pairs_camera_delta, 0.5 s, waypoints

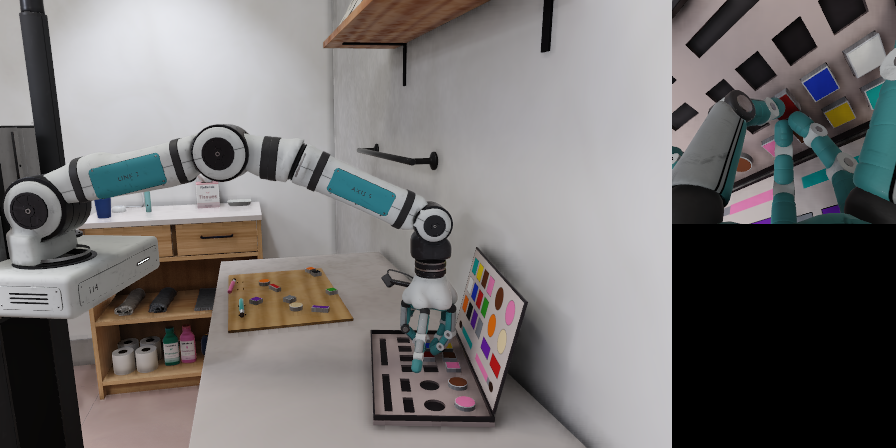R 184 242 978, 2 98 20, 100 -1 -6, 8, tips 0 -12 146, 112 -37 130, 7 10 146, -7 10 146, -109 -36 132. Base. Camera 474, -2 -98 -20

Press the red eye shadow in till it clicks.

position x=+0 y=+24 z=+5 grip=-6 thumb thumb_x=+0 thumb_y=+2 thumb_z=+0 index index_x=-1 index_y=+0 index_z=+1 middle middle_x=-2 middle_y=-2 middle_z=-1 ring ring_x=+2 ring_y=-2 ring_z=-1 little little_x=-2 little_y=+0 little_z=-2 | base forward=+0 left=+0 turn_left=+0.0
